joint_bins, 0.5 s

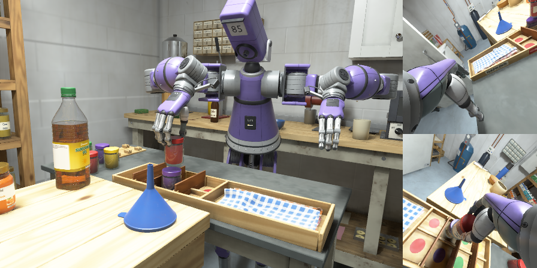R joints 117 32 -82 85 55 -84 69, 648 -140 168, -1 0 -100, 96 -29 -1, 48, tips 15 14 124, 22 77 125, 4 78 126, -12 70 122. L joints 119 78 -88 126 62 -63 49, 493 268 162, 9 0 -100, -99 11 -9, 96, tips 15 12 123, 21 -106 124, 4 -106 125, -12 -107 121. Torso joints 415. Base. Camera 1385 151 333, -94 -27 -18, -28 96 3

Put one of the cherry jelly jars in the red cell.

125 83 124 76 121 139 126 88 128 128 128 128 128 128 128 128 128 128 128 128 128 128 128 128 128 128 128 255 128 128 128 128 128 128 128 128 128 128 128 128 128 128 128 128
